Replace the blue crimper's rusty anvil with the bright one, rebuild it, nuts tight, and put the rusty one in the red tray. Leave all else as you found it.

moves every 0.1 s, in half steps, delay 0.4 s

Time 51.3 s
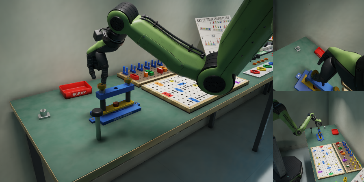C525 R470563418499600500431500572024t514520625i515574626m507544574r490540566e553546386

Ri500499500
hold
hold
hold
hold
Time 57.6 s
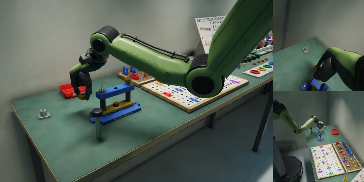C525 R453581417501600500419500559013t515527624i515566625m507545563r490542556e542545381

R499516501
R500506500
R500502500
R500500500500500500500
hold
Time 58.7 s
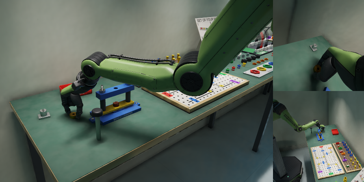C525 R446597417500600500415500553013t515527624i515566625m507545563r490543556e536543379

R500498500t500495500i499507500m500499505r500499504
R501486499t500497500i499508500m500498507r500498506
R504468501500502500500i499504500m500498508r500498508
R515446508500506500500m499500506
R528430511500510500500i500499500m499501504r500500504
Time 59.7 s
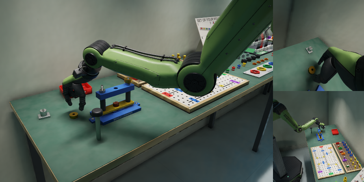C525 R449586418500600500418500557024t515520624i515575625m506543573r490540565e539544380

R564464527499526499500
R576480532500532500500
R583490533500536500500
R581494532500536500500
R575498529500536497500
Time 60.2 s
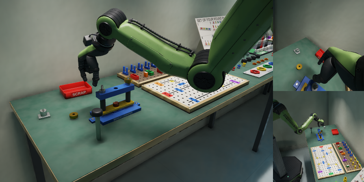C525 R463566423500600500430500572024t515520624i515574625m506543574r490540566e547544387

R567500527500536497500
R557502523500532500500
R541516517500520500500
R525530511
R509532505501498499500
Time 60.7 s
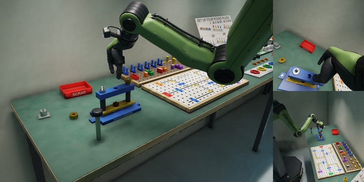C525 R484563431500600500457500590024t515520624i515574625m506543574r490540566e563542397

R501526501500494500500
R501516499
hold
hold
hold
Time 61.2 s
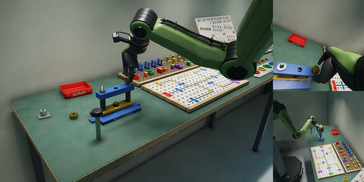C525 R493568436500600500471500596024t515520624i515574625m506543574r490540566e571541400

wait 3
R517498499500506500500
R530498497500512500500
R511498494500502500500
R484498488500486500500
R471500482500480500500
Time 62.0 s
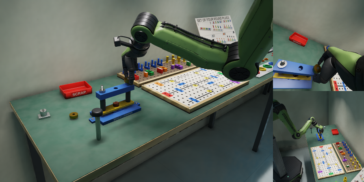C525 R494570435500600500470500595024t515520624i515574625m506543574r490540566e573541399

R473500479500482500500
R485500471500482500500i500497500
R502500462500484500500i500495500
R528500453499492501500i500495500
R551500454497502503500i501491499
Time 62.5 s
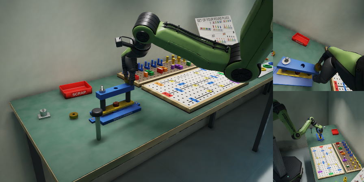C525 R493570433500600500464500593025t515520624i514577626m506543574r490540566e574541398

R559502499500518497500i499489499
R544502547502528491500i499496499
R504502562500528494500i499501500
R469500553499520501500i500503500
R460498524500502503500
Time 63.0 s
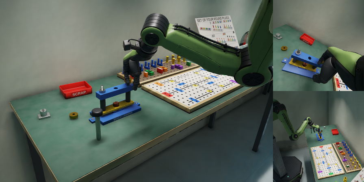C525 R498570423499600500458500591023t515520624i516573625m506543574r490540566e580543394

R467498498500486503500
R475498486500482500500
R478498480500482500500
R485500471500482500500
R494500465500482500500i500495500
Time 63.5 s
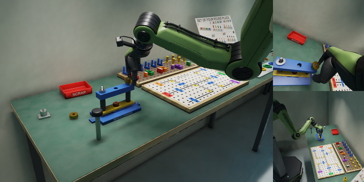C525 R496570434500600500471500596024t515520624i515574625m506543574r490540566e575541399

R495500466500486500500i500493500
R492500479500490500500i500492500
R485500511500500500500i500498500
R485500538500512500500i500501500
R508500545500524500500
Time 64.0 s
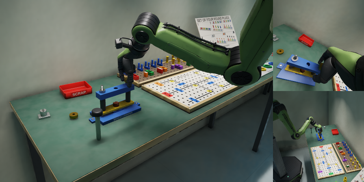C525 R491570428500600500456500590025t515520624i515576626m506543574r490540566e573543396

R529500539500528500500
R528500522500518500500
hold
R501498501500502500500
hold
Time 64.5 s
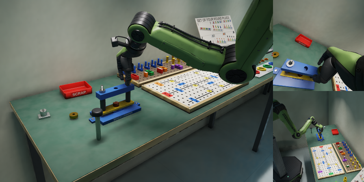C525 R491570434500600500464500593023t515520624i515574626m506543574r490540566e570542397

hold
R500500500
hold
hold
R518500497500506500500
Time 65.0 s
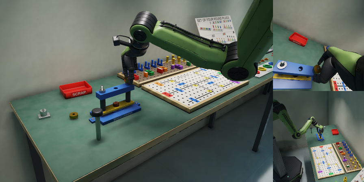C525 R493570436500600500470500595024t515520624i515574626m506543574r490540566e572541399

R531500495500510500500
R516500490500502500500
R491500486500490500500
R473498482500482500500
R469498478500480500500
R481500467500480500500
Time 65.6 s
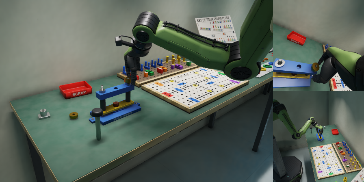C525 R496570435500600500473500596024t515520624i515574626m506543574r490540566e575540400

R500500457500482500500i501493499
R535500451499494504500i501491499
R561500458499508504500i500488499
R555502511501522496500i499489498
R520500565502528491500i499497499
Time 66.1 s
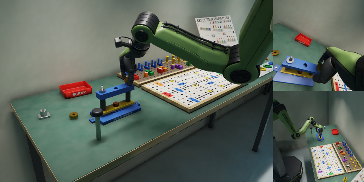C525 R492570430500600500460500592027t515520624i514580626m506543574r490540566e573542396

R478502561i499502500
R455502527499500501500i499504501
R459498498499488504500
R468496482500482503500
R482498468501480501500
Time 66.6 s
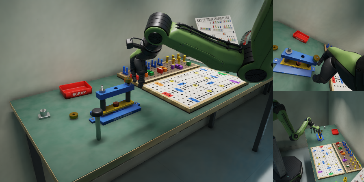C525 R501569430501600501468500595022t515520624i516570624m506543574r490540566e580541398

R500500457500482500500i501493500
R534500450497494503500i501491500
R563500456499508504500i501489499
R556502509500520497500i499488499
R522500562502526491500i499496499
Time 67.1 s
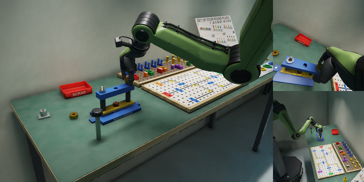C525 R492570431500600500460500592027t515520624i514580626m506543574r490540566e573542397

R481502561500518494500i499501500
R456502528499502501500i499503500
R456498498500488503500i499504500
R466496481500480503500
R481498467501480501500i501497500
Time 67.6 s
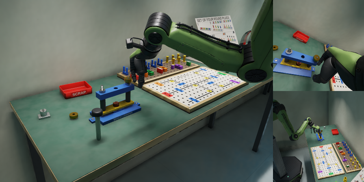C525 R501569430501600501468500595022t515520624i516570625m506543574r490540566e580541398

R500498457500482500500i501494500
R534500450500494503500i501492500
R563500456499506504500i501489499
R556502509500520497500i499488499
R525500562502528491500i498495499
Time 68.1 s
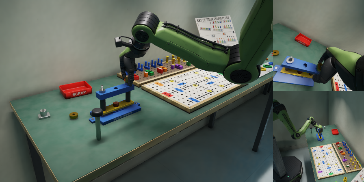C525 R492569431500600500460500592027t515520624i514580625m506543574r490540566e573542397

R484502560500518494500i499501500
R455502527499502501500i499503500
R456498498500488503500
R468496482500480503500i501500500
R482498468501478501500
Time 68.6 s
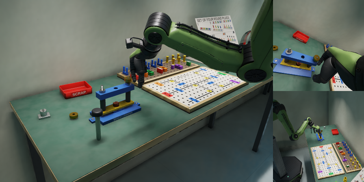C525 R501569430501600501468500595022t515520624i516570625m506543574r490540566e580541398

R500498457500482500500i501494500
R535500448497494503500i501492500
R561500455497506503500i501489499
R556502509501520496500i499487499
R524500564502528491500i498495499
